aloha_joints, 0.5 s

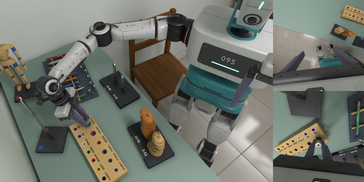R joints 86 58 -92 59 -71 93 63, 490 -437 71, -15 30 -94, -89 -45 0, 26. L joints 152 28 -111 93 143 -101 59, 349 128 417, 0 0 -100, 0 -100 0, 128. Torso joints 355. Base. Camera 761 -12 884, -52 -31 -80, -51 86 0
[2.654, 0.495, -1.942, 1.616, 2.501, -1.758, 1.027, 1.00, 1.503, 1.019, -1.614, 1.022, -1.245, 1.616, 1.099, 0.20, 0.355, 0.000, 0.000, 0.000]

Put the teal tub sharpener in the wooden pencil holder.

[2.654, 0.495, -1.942, 1.615, 2.501, -1.758, 1.026, 1.00, 1.485, 1.013, -1.616, 1.011, -1.245, 1.600, 1.088, 0.32, 0.355, 0.000, 0.000, 0.000]
